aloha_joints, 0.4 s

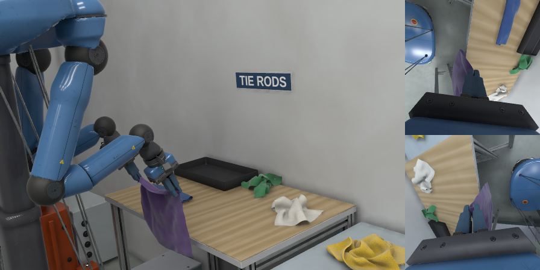R joints -5 -34 142 -2 -83 -85, 320 -205 1052, 44 -1 -90, -90 1 -44, 10. L joints -49 -19 134 -19 -97 -46, 322 46 1052, 43 0 -90, 90 0 43, 2. Torso joints 845. Base. Camera -456 -1422 1544, 58 78 -22, 79 -61 -9
[-0.860, -0.326, 2.332, -0.334, -1.693, -0.808, 0.02, -0.085, -0.585, 2.484, -0.043, -1.449, -1.481, 0.10, 0.845, 0.000, 0.000, 0.000]

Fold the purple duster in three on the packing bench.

[-0.856, -0.320, 2.330, -0.328, -1.708, -0.815, 0.00, -0.078, -0.576, 2.482, -0.035, -1.469, -1.488, 0.05, 0.845, 0.000, 0.000, 0.000]
